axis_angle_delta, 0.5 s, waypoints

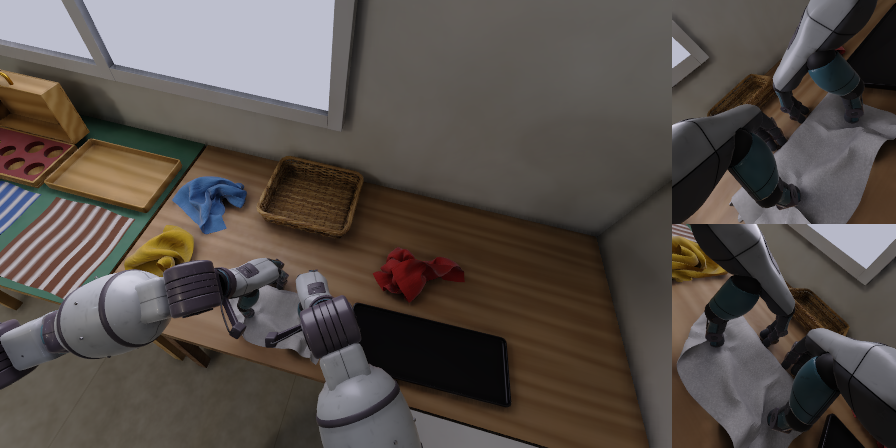R 688 -52 20, 0 0 -100, 81 58 0, 74, tips 21 11 153, 30 105 155, 6 106 154. L 663 60 20, 0 0 -100, -99 17 0, 74, tips 21 -11 153, 30 -105 154, 5 -106 154. Base. Camera 440 -192 777, 54 22 -81, 46 -89 7

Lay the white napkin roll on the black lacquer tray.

right position: 0.0 0.0 -0.2; rotation: -0.43 0.90 0.09 0.2; gripper: 5.0; thumb: 0.0 1.5 0.0; index: 0.0 -1.2 0.0; middle: 0.0 -1.2 0.0
left position: 0.0 0.0 -0.2; rotation: 0.06 1.00 -0.03 0.3; gripper: 5.1; thumb: 0.0 -1.3 0.0; index: 0.0 1.2 0.0; middle: 0.1 1.2 0.0
